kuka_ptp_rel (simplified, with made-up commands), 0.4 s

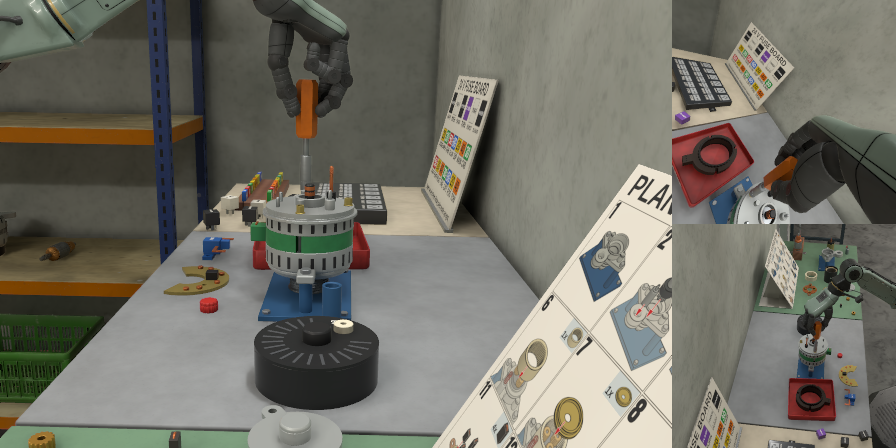R joints 19 14 108 11 -87 -15, 622 -127 266, 0 0 -100, 100 -2 0, 19, tips 19 37 148, 30 76 150, 8 74 149, -13 52 68. Torso joints 817. Base. Camera 238 -950 323, 45 86 -25, 89 -46 2

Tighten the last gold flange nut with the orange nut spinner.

PTP_REL {A1 3.30, A2 2.53, A3 -3.87, A4 10.35, A5 -3.32, A6 -15.71}
GRIP(3.8)
